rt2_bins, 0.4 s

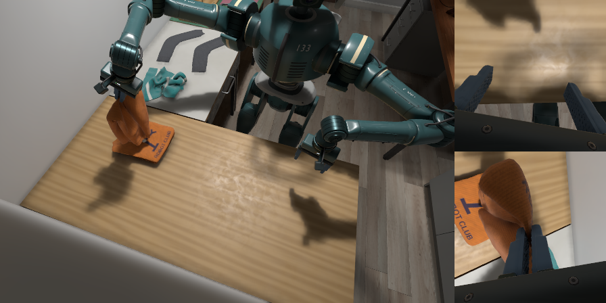R 528 -409 1093, 12 -45 -88, 21 -86 47, 6. L 337 253 951, -1 1 -100, -5 -100 -1, 90. Base. Camera 813 182 1673, -43 -25 -87, -51 86 1

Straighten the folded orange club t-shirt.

0 121 159 128 158 136 129 238 128 128 128 128 128 128 46 128 128 128
